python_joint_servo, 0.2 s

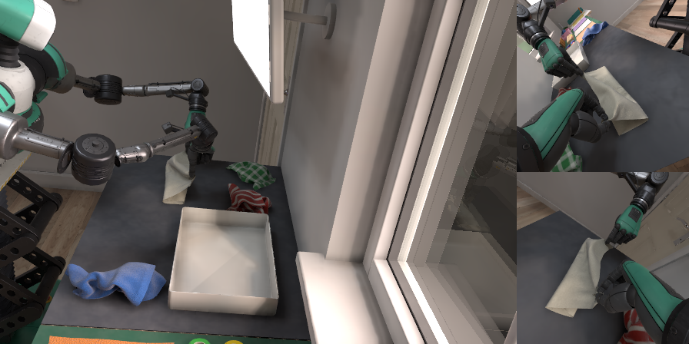R joints 88 9 -73 59 100 -70 -44, 574 83 92, -8 1 -100, 4 100 1, 0, tips 15 40 124, 17 53 125, 7 45 63, -10 43 56, -22 42 51. L joints 62 48 -36 74 95 -94 -74, 550 283 75, -1 0 -100, 1 100 0, 0, tips 16 -40 122, 17 -54 123, 6 -45 63, -10 -43 56, -22 -41 51. Torso joints 185. Base. Camera 620 -1323 808, 10 89 -44, 99 -5 13
right.servo_j([1.533, 0.165, -1.282, 1.023, 1.737, -1.216, -0.765])
right.gripper.move(0.000)
right.move_thumb(0.015, 0.040, 0.124)
right.move_index(0.017, 0.053, 0.125)
right.move_middle(0.007, 0.045, 0.063)
right.move_ring(-0.010, 0.043, 0.056)
right.move_little(-0.022, 0.042, 0.051)
left.servo_j([1.086, 0.829, -0.636, 1.296, 1.666, -1.642, -1.286])
left.gripper.move(0.000)
left.move_thumb(0.016, -0.040, 0.122)
left.move_index(0.017, -0.054, 0.123)
left.move_middle(0.006, -0.045, 0.063)
left.move_ring(-0.010, -0.043, 0.056)
left.move_little(-0.022, -0.041, 0.051)
torso.move(0.185)
base.move(0.000, 0.000, 0.000)

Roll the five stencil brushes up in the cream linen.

right.servo_j([1.524, 0.123, -1.274, 0.924, 1.736, -1.211, -0.836])
right.move_thumb(0.016, 0.052, 0.120)
right.move_index(0.019, 0.040, 0.120)
right.move_ring(-0.011, 0.043, 0.056)
left.servo_j([1.112, 0.792, -0.652, 1.224, 1.638, -1.636, -1.325])
left.move_thumb(0.017, -0.051, 0.118)
left.move_index(0.019, -0.044, 0.119)
left.move_little(-0.021, -0.041, 0.051)
